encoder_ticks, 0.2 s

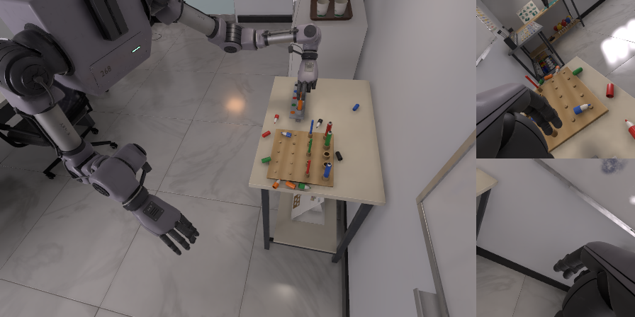R joints -11 4 136 2 -88 3, 380 -279 208, 0 0 -100, 100 0 0, 96, tips 15 -12 123, 26 105 124, 5 106 125, -16 106 122, -40 102 103. L joints 24 40 69 74 -96 -84, 479 477 151, 0 -1 -100, -25 97 -1, 47, tips 15 -15 125, 23 -77 125, 5 -77 125, -11 -40 66, -27 -37 59. Torso joints 519. Base. Camera 726 -431 849, -36 52 -77, 88 46 -10
1921,2089,3599,2073,1045,2077,96,15,-12,123,26,105,124,5,106,125,-16,106,122,-40,102,103,2326,2504,2833,2892,959,1093,47,15,-15,125,23,-77,125,5,-77,125,-11,-40,66,-27,-37,59,519,0,0,2048

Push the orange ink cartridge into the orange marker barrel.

1920,2092,3601,2075,1044,2079,96,15,-12,123,26,105,124,5,106,125,-16,106,122,-40,102,103,2328,2483,2781,2874,980,1047,47,15,-16,125,23,-77,125,5,-77,125,-11,-40,65,-27,-37,60,518,0,0,2048
